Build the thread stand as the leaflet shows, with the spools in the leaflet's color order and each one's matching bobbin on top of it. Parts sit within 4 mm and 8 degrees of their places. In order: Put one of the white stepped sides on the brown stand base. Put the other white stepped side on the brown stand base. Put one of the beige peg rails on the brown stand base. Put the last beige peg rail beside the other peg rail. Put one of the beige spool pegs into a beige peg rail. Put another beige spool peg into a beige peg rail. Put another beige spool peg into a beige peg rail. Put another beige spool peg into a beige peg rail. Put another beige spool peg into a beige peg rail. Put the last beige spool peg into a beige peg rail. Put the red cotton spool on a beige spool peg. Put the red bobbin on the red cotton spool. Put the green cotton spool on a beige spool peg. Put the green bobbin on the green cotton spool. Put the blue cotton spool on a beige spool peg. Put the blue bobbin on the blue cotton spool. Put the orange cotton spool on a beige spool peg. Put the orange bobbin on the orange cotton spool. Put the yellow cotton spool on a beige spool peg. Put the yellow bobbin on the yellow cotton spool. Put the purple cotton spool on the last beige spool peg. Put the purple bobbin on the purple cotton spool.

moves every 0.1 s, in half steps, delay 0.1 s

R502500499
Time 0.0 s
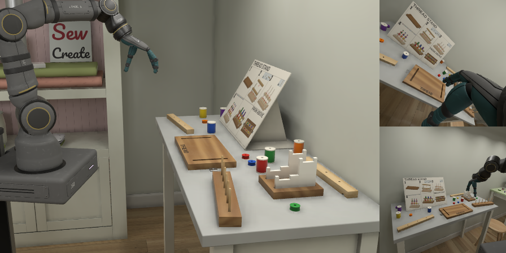C515 R460547606500600500599500488081t513490603i518589604m503590605e375511555

B504499500
B514498500
B528495500
B542493501
R506500495 B552491501
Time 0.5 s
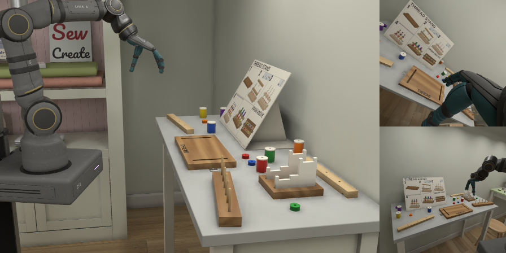C515 R467547604500600500599500488081t513490603i518589604m503590605e381511553

B559490501
B562489501
B562489501
B557490500
B549491500
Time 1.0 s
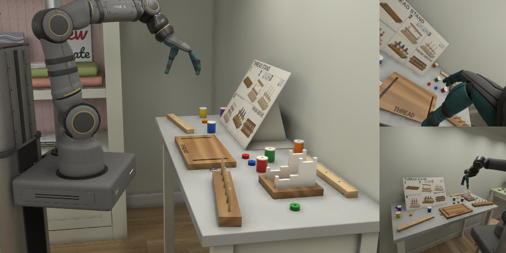C515 R494547596500600500599500488081t513490603i518589604m503590605e409511544

B537493500
B524496501
hold
hold
hold
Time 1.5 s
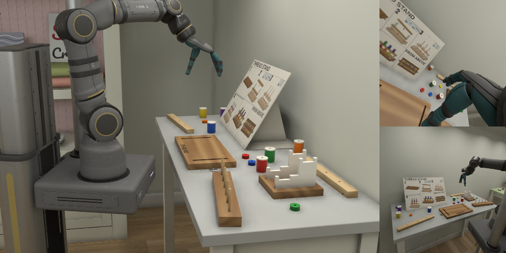C515 R511548591500600500599500488081t513490603i518589604m503590605e426511539

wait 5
Ri501500500
Rm501500500
Ri502500500m502500500
hold
hold
hold
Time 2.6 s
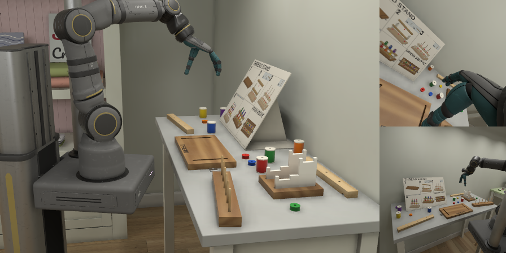C515 R510547591500600500599500488081t513490603i520589604m505590605e425511540

hold
R503498497i500499500
R509486489500506500500t500506501i500491501m500494500
R522476476500514500500t500511501i500486501m500488500
R548488448500530500500t500512501i500486501m500488500
R575512422500546500500t500512500i500488500m500488500
R595540402500558500500t500511500i500489500m500488500
R603556392500562500500t500512500i500490500m500488500
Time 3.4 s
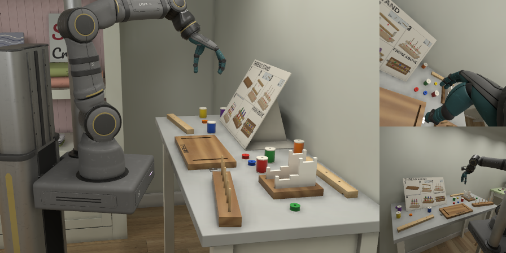C515 R516546584500600500597500474059t513502605i520572606m505576605e428510542

R603566390500564500500t500512500i500488500m500488500
R604570388500564500500t500511500i500494500m500488500
R603570390499564498500t500509500i500495500m500495500
R603570390499566498500t500503500m500496500
R603570390499566498500t500499500m500499500
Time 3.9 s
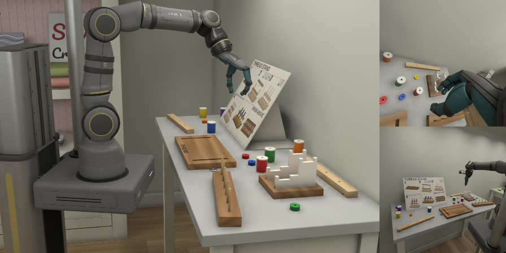C515 R538558562499600500575501434028t513519605i520559606m505559605e444510547

R603572390499564498500t500505499i500496499m500495499
R601574391499564498500t500502500i500499500m500499500
R598576396499562498500
R584578411499552498500
R566578430500542497500
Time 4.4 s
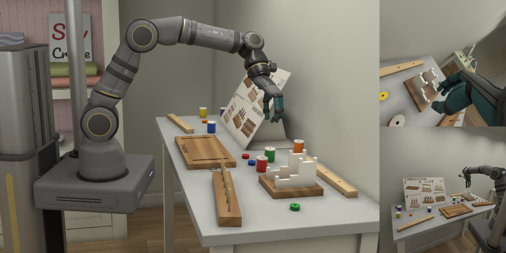C515 R559573539499600500537501407022t513522605i520556606m505557605e471518549

R542566453500526497500
R523552475500514497500
R511530488499506498500
hold
R502504499
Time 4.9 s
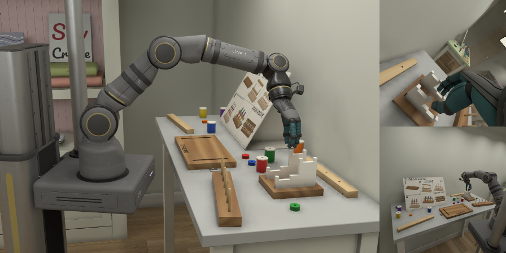C515 R568586530500600500518500402023t513521605i520557606m505557605e484528549

hold
hold
R498514501t500503500i500498500m500498500
R497532503t500505499i500496499m500498499
R500554503t500502500i500497500m500498500
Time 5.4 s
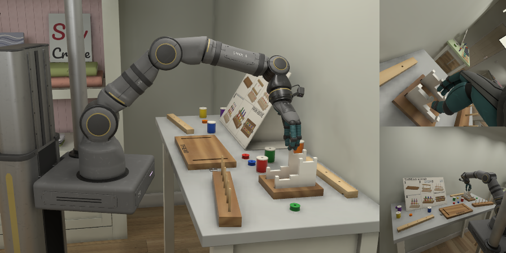C515 R569587530500600500517500401022t513522605i520556606m505557605e484529549

R498568501t500502500i500498500m500499500
R500570500t500505499i500498499m500497499
R499566498t500501500i500499500m500499500
R500550500t500504499i500497499m500498499
R499536498t500499501i500500501m500499501
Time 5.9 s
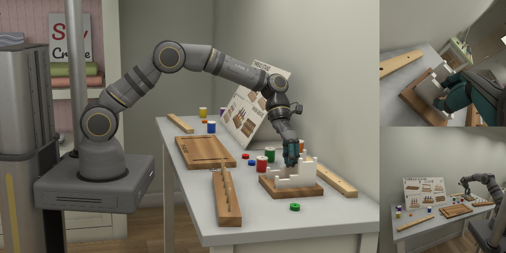C515 R569602530500600500517500401013t513527604i520552605m505554605e486531550

R500518500t500502500i500499500m500499500
R500508497t500498501i500501501
Rt500499500i500501500
Rt500502500i500497500m500498500
Rt500505500i500494500m500496501
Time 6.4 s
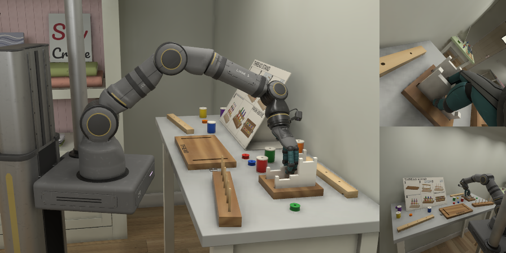C515 R569605530500600500517500401013t513527605i520552606m505553605e487532550

hold
Rt500505500i500494500m500495500
Rt500500499i500499499m500494499
Rt500502499i500498499m500498499
Rt500508498i499495499
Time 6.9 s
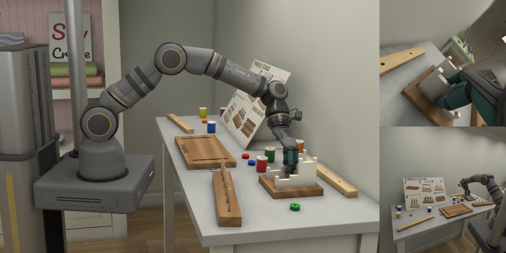C515 R569605530500600500517500401006t513528605i520547606m505547606e487532550

Rt501513496i499494498m500498498
Rt501512497m500497498
Rm500496498
Rt501510497i498494498
hold
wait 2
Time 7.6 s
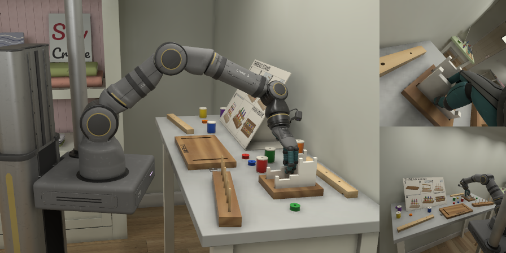C515 R569605530500600500517500401005t513530605i520547606m506548605e487532550

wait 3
R500482497
R497464500
R485440507503500500500
R469426519506500500500
R438430541508500501500
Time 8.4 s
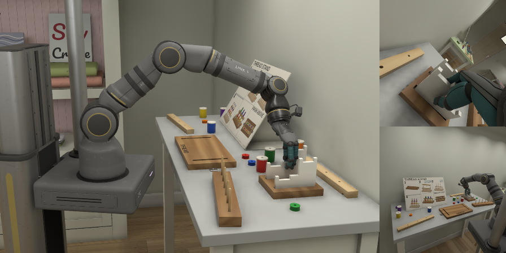C515 R568602530500600500517500401005t513530605i520547606m506548605e486531550

R409444560510500502500
R388464576514500504500
R379482584514500504500
R375496585515500505500
R375504585515500505500
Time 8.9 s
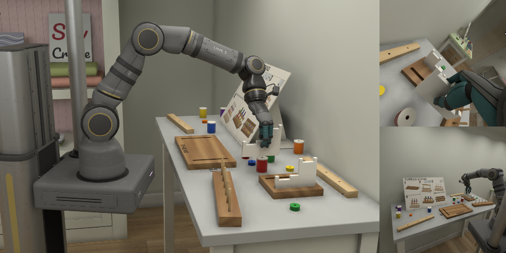C515 R550590543499600508518508402005t513530605i520547606m506548605e469518551

R376510583515500505500
R381518579515500505500
R397532568512500505500
R421542553510500505500
R449546533
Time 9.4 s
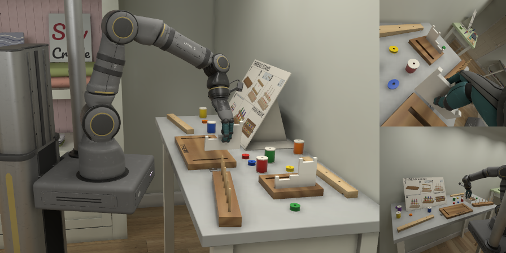C515 R525592560497598518518518403005t513530605i520547606m506548605e452511549

R475540517504500502500
R490526506
hold
hold
hold
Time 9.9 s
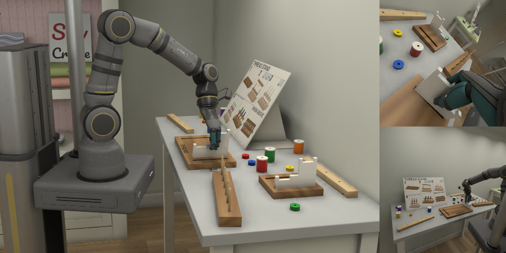C515 R518600565496598521517521404005t513530605i520547606m506548605e451511550

hold
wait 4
R502504499497504497500
R502508499496506495500
R500512500496506495500
R500512500497504497500
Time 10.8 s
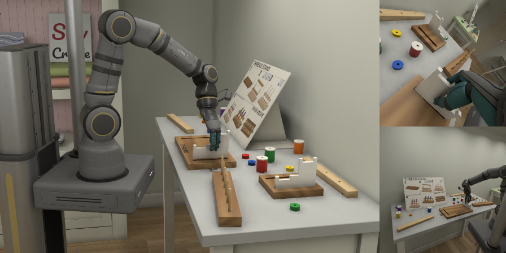C515 R518601565498598519516519403005t513530605i520547606m506548605e451511550

R500508497
R502504496
R500502494
R500502494498500501500
R500502500490500498500
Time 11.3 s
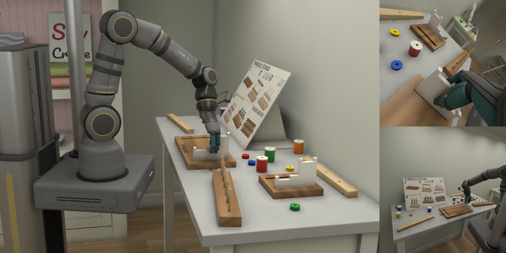C515 R518602565499598519515518403005t513530605i520547606m506548605e452511551

R500504506482500497500
R498506510476500497500t502510497m499497499
R499510511475500495500
R498512510478500496500
R497514508480500496500
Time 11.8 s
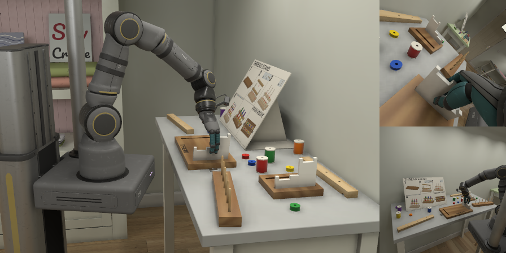C515 R518603566501600507515507401005t513530605i520547606m505548605e455512553

R497514505
R498512501
hold
hold
R502502499
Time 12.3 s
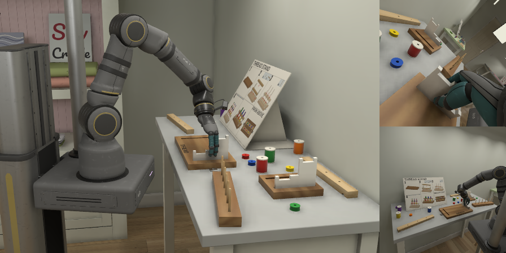C515 R518606567503600498515498401005t514530605i520547606m505548606e458514556

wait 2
Rt500505498i500497499m500498499
Rt500499500i500499500m500499500
Ri500501500m500501500
Rt500499500i499502500m500502500
Rt500499500i500503500m500503500
Rt500497500i500503500m500504500
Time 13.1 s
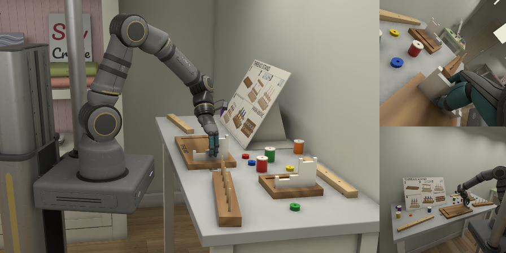C515 R518606567503600498515498401007t513529605i520548606m505549606e459514556

Rt500494500i500508500m500507500
Ri500506500m500504500
Ri500504499
hold
hold
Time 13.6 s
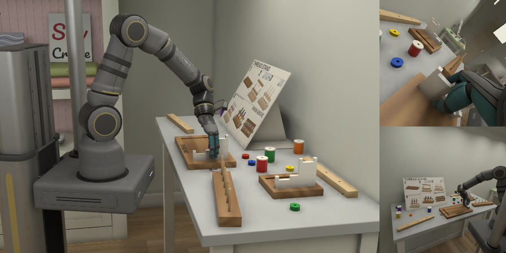C515 R518606567503600498515498401020t513523605i520556606m505555606e459514556

hold
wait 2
R502484499
R502466499
R500448500
R499440498
